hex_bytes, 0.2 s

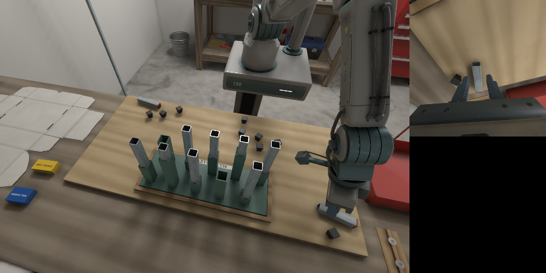R 323 491 178, 22 97 -12, 48 1 88, 36. Base. Camera 559, -1 77 63, 100 1 0

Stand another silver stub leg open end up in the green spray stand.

7D17F983980178481BAD5800800800
